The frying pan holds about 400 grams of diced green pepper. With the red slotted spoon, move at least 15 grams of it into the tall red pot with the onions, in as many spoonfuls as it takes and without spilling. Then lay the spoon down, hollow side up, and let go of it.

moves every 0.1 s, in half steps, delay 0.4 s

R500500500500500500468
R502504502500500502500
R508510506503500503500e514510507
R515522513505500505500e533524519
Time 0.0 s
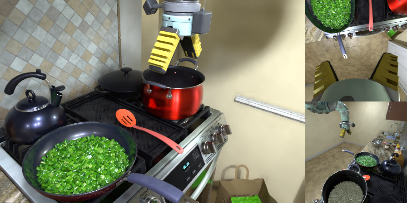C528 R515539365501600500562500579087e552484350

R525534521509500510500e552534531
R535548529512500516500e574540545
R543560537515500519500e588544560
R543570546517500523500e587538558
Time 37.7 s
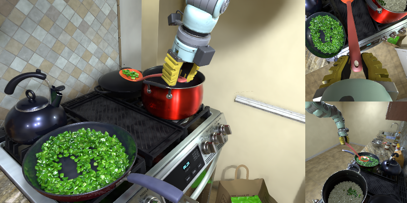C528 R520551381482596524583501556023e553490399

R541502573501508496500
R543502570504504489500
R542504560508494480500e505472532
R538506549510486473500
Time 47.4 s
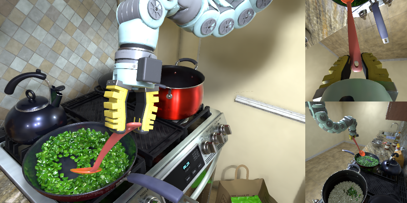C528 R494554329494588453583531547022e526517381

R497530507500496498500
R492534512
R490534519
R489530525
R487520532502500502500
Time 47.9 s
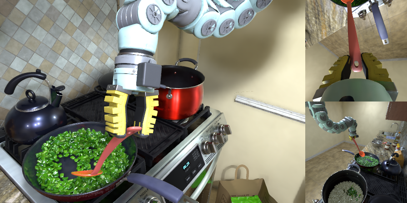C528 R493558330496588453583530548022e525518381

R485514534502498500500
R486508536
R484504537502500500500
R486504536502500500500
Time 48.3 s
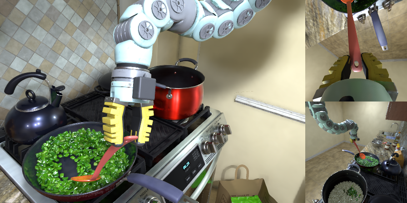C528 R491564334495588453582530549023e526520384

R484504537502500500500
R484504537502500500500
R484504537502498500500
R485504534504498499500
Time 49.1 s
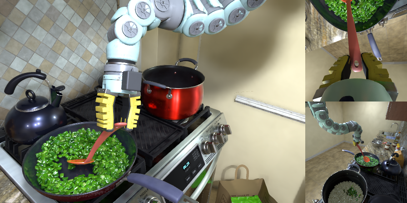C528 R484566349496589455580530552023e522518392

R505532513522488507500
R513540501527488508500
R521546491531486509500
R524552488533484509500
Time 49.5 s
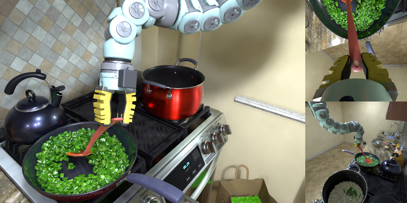C528 R482569356495592461578528557023e521517394

R522554487535486510500
R524554486536488512500
R523552484534490513500
R523546484534492513500
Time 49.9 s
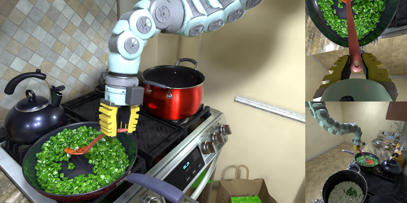C528 R486578356492598480569520570023e523520387

R523534483532494513500
R518508481525496513500
R516486480519498512500
R517478484515498511500
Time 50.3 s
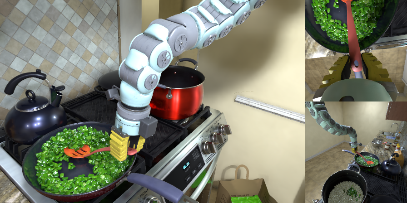C528 R490590353484599505561506579023e527524375

R522480489515498511500
R525480494515498511500
R530480495517498511500
R530478495515498511500
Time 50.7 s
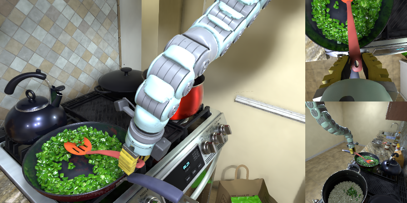C528 R494591350474594521558498581023e532525367

R529480500515498511500
R521486503512500509500e513498493
R513492501508500506500
R504496499
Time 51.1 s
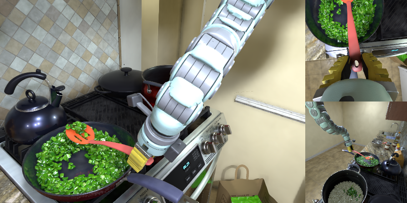C528 R500586348465589531557494582023e538526365

R502498500502500500500
hold
R500500500
hold
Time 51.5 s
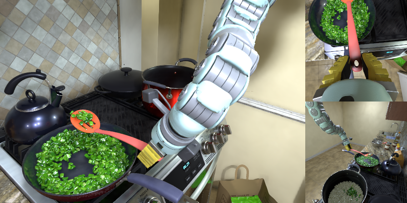C528 R504583348460584537557492582023e540526364

hold
hold
hold
hold
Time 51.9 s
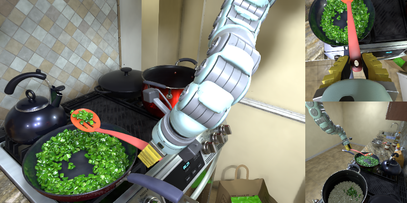C528 R504583348460584537557491581022e540526364

R500498500
R500490500e502490500
R500476500e502476500
R498462500e500464500
R500454500e498458502
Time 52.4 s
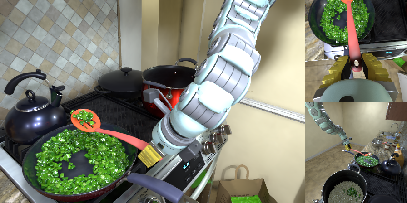C528 R504583348460584537557491582022e540525364

R500450500e498456502
R500452500e500458502
R500460500e500460500
R500464500e500462498
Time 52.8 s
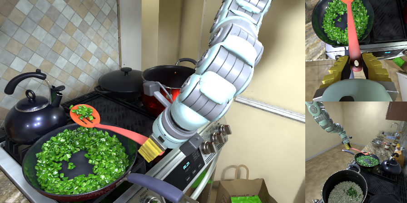C528 R504577348460584537557491582022e540519364

R500462500e502462500
R500460500e502460500
R498460500e500458500
R498460500e500458500
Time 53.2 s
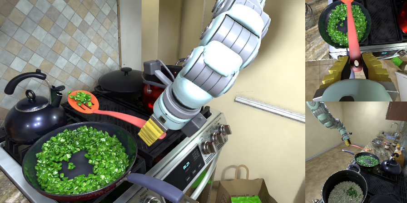C528 R504567348460584537557491582022e539510364

R500460500e500460500
R500460500e500460500
R500462500e502460500
R500468500e502462498
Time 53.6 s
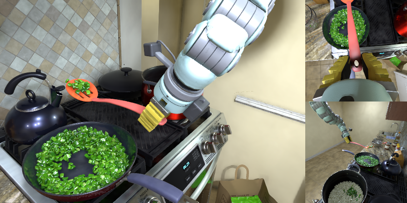C528 R504558348460584537557491582022e540501364

R500478500e502470498
hold
hold
hold
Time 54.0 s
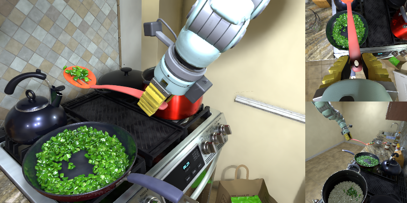C528 R504550348460584537557491582022e540492364

hold
hold
R503502503500502502500
R509508510498506502500
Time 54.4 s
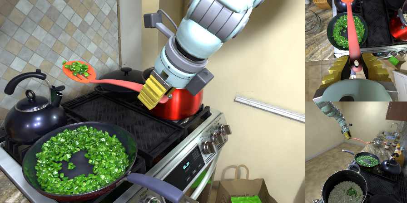C528 R504548348460584537557491582022e540491364

R515514519497510505500
R519520529495514505500
R524524535493518506500
R526526541494520508500
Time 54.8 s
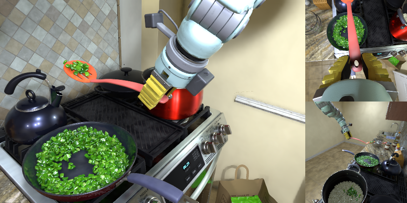C528 R505549349460584538559492580022e540491364

R527526545494520508500
R529524547493520506500
R528520551495518503500
R531518556497518503500
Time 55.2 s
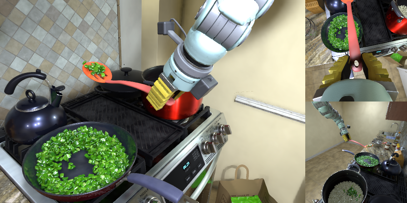C528 R510554357461584539569498572022e545494370

R534514558498516502500e519502547
R536512558498514500500
R537508561500512500500
R539508563500510498500
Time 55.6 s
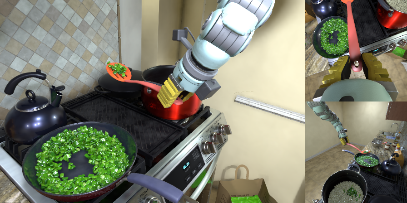C528 R516558368465584540579503562022e550496379

R539508565500510498500
R541506562500510498500
R541506564500510498500e524492552
R542506566501510496500e520490553
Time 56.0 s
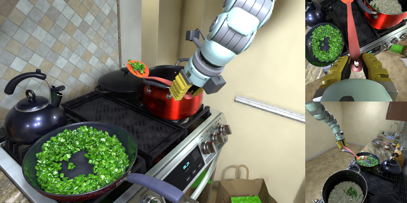C528 R524560381469585543584504554022e555496390

R544502568501504485500
R545498564501498477500
R539494553502492471500
R532490542501488467500
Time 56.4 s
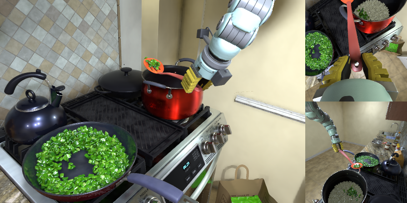C528 R533562395474586544588502547022e561494402

R526488535500486465500e471472535
R524486532500486465500
R520484534500486465500
R518484535500484465500
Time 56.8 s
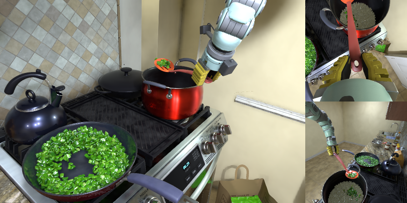C528 R542560407490590543584484552022e562489412

R516486533502484465500
R515486531502484465500
R515488531505482468500
R517490531507478470500
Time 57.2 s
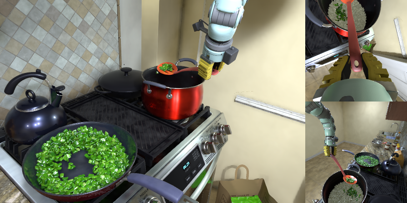C528 R547557414509590543570464561022e555483418

R519494529510474471500e477502499
R519496529511474475500
R518496527511472477500
R516494527511472477500
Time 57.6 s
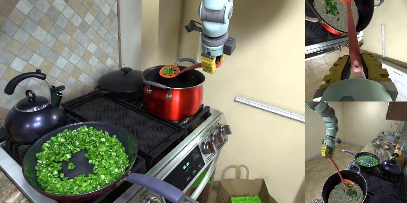C528 R551555421525584548549447569022e550480420

R514494527511472477500
R511492530513472477500
R511490530513472477500
R509490529511472477500
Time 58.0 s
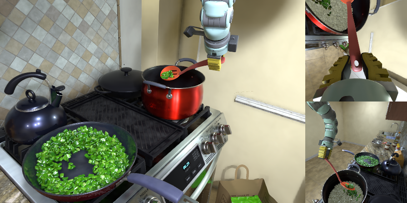C528 R555554427529575559523434572022e548482419

R504490528511472477500
R504488526511472477500
R502490520509478484500
R501494512506486488500
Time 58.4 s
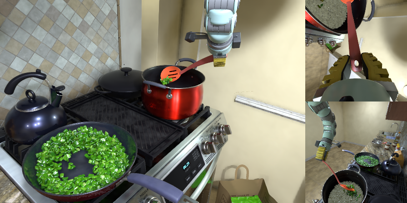C528 R557552434527565571496427568022e547485418

R497498507
hold
hold
hold
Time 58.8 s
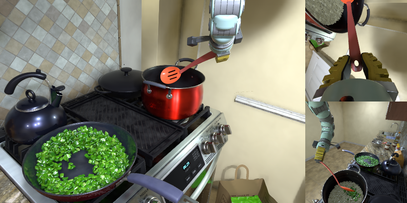C528 R557550438522557579475424561022e547486418

R498498492498506502500
R493496487497512505500
R485492479494520510500e479482499
R479488472491526514500e473472500
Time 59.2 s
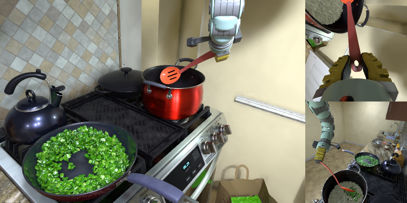C528 R557550439522556580475424560022e547486418

R473484469489530517500
R471484470489534517500
R469484472491534516500
R469482472491532516500
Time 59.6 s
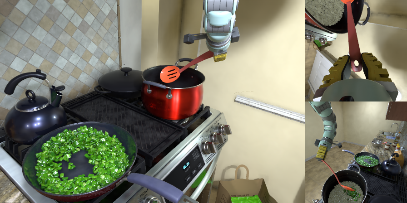C528 R554548434529562573488426567022e543483418

R467480471489532517500
R465480473489532515500e507480503
R464480475491534514500e521494501
R460478476491534514500e515496501
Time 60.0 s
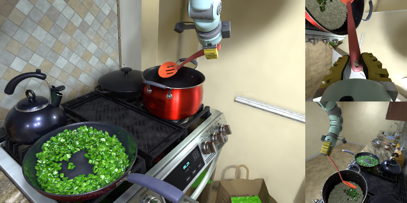C528 R548545427538571560514432572022e540476418

R460478478489532517500e504498501
R462480476489530517500e508500500
R464484469490526521500e513506495
R468492460490520527500e523512491
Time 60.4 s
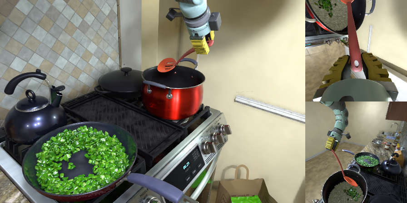C528 R540540420542580543540441570022e542473418

R474504450491514533500e531516485
R479514443493508534500e537514481
R481518443494504536500
R478520439492504539500
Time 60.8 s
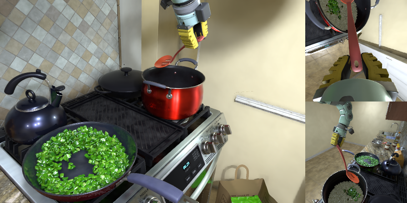C528 R532536414536589529562454564022e545473417

R480522439492504539500
R478526437492504539500
R481534443496500536500
R487542452499496533500e525544474
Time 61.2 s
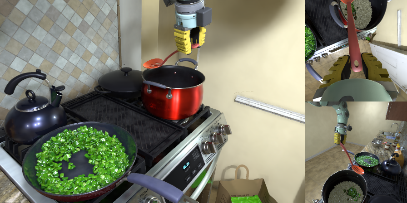C528 R528540401512596523574476562022e551476413

R490550465505492532500e532550470
R500558482512490526500e534548470
R504562491516488523500
R506566501517486523500
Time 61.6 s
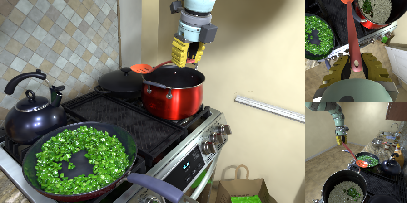C528 R523547390487597520578498562022e556484408

R506568509519482520500
R505562511519484518500
R502552510514486515500
R502548510513488513500
